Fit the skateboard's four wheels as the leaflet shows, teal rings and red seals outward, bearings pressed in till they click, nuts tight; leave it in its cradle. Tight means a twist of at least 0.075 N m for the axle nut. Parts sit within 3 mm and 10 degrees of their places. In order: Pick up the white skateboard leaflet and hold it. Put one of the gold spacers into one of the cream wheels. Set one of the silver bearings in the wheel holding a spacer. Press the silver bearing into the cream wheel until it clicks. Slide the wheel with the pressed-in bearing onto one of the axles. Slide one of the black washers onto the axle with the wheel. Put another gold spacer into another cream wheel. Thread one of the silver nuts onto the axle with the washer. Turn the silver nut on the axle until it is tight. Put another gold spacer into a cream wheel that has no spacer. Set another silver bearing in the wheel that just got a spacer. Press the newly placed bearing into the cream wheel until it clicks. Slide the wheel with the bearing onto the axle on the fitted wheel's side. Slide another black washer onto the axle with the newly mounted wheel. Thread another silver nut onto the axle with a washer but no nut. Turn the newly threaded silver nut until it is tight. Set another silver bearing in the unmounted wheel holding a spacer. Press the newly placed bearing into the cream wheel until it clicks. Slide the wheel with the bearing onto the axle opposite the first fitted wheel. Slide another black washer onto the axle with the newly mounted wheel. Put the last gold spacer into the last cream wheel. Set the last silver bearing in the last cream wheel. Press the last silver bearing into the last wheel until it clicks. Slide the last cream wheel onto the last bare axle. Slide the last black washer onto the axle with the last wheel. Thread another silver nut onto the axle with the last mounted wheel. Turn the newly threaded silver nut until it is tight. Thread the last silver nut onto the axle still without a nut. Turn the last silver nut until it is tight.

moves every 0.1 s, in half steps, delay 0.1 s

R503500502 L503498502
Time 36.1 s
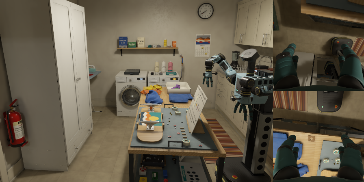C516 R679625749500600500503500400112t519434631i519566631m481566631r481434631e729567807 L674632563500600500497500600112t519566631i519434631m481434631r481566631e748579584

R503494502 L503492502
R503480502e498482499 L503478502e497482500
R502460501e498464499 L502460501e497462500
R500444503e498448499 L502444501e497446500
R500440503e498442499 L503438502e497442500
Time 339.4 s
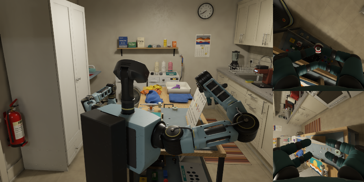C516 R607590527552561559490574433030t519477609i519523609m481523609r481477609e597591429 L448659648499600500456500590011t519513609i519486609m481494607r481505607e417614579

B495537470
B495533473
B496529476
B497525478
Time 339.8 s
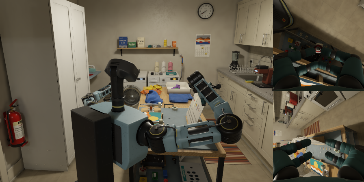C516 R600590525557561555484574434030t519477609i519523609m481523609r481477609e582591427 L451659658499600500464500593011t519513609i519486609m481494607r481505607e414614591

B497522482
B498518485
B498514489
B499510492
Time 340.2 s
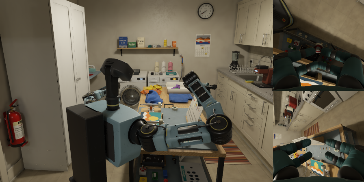C516 R597590523560561552481574435030t519477609i519523609m481523609r481477609e574591427 L453659663499600500468500595011t519513609i519486609m481494607r481505607e414614598

B499506495
hold
Lt500496498i500509493 B499502497
B498506495
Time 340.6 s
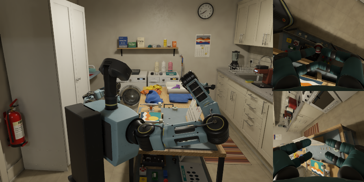C516 R596590523560561552480574435030t519477609i519523609m481523609r481477609e572591426 L454659664499600500469500595011t519513609i519486609m481494607r481505607e414614600

B497510491
B496514488
B496518485
B495523482
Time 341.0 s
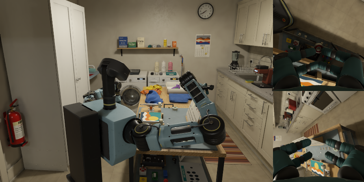C516 R593590521562561550478574436030t519477609i519523609m481523609r481477609e566591426 L456659667499600500472500596011t519513610i519487607m481494607r481505607e413614604

B493526478
Lt500494496i500507495 B492530475
B492533472
B491537469
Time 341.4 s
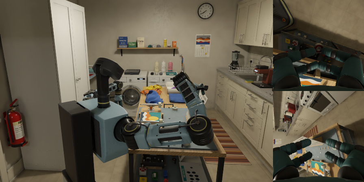C516 R587590519564561546475574437030t519477609i519523609m481523609r481477609e556591426 L458659673499600500478499597011t519513610i519487607m481494607r481505607e412614611

B490540465
Li500507496 B489544462
B489547460
B488550458
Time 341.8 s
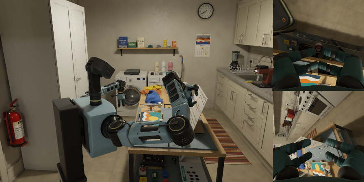C516 R575590516569561538468574441030t519477609i519523609m481523609r481477609e532591427 L465659683499600500489500599011t519513610i519487607m481494607r481505607e412614629

B488553455
B487556453
B487559451
B486561449
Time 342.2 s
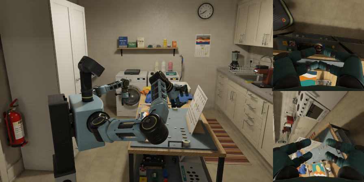C516 R560590514574561529460574446030t519477609i519523609m481523609r481477609e506591431 L474659695499600500503500600011t519513610i519487608m481494607r481505607e414614648

B486563446
B485565445
B485568443
Lt500493495i500507497 B485569442
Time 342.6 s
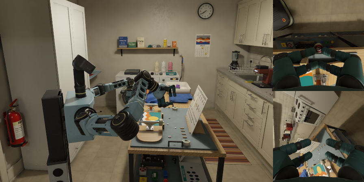C516 R543590514577561517452574453030t519477609i519523609m481523609r481477609e477591441 L486659706499600501518500598011t519513610i519487608m481494607r481505607e420614669

B485571440
B485572440
B484573439
Lt500495497i500509494 B484573438
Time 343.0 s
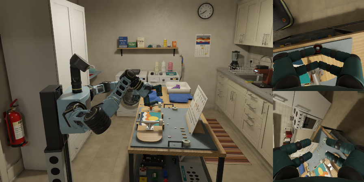C516 R525590518579561503445574461030t519477609i519523609m481523609r481477609e447591457 L502659717499600501535500594011t519512608i519485610m481494607r481505607e430614691

B484574437
B484575437
B484575437
B484575437
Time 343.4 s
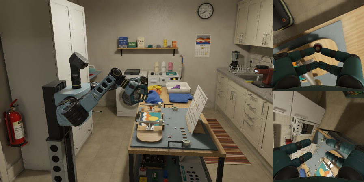C516 R506590524578561489439574472030t519477609i519523609m481523609r481477609e419591479 L520659724500600501551500586011t519512608i519485610m481494607r481505607e445614712

B484574437
B484574438
B484573439
B484572439
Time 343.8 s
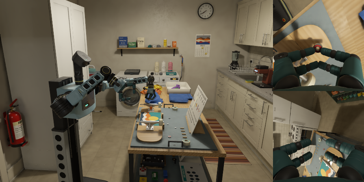C516 R490590534575561475435574483030t519477609i519523609m481523609r481477609e395591505 L538659729500600501566500575011t519512608i519485610m481494607r481505607e462614730

Lt500496497i500510492 B485571440
B485570441
B485568443
B485566444
